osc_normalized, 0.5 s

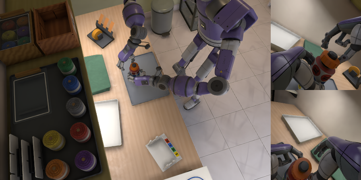R 546 -38 171, 1 1 -100, 100 8 1, 56, tips 13 12 124, 24 83 125, 6 83 125, -10 41 66. L 520 -11 100, -6 -90 -43, -100 6 -1, 53, tips 15 -11 124, 24 -79 125, 7 -80 125, -10 -42 56. Base. Camera 801 662 1265, -17 -43 -89, -87 50 -7

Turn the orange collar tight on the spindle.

[0.057, 0.275, -0.008, 0.000, 0.000, 0.000, -0.24, 0.011, -0.006, -0.002, 0.000, 0.000, 0.000, 0.000, 0.000, 0.000, 0.000, 0.000, 0.000, 0.000, 0.000, 0.000, 0.000, 0.000, 0.000, 0.19, 0.000, 0.000, 0.000, 0.000, 0.000, 0.000, 0.000, 0.000, 0.000, 0.000, 0.000, 0.000, 0.000, 0.000, 0.000]
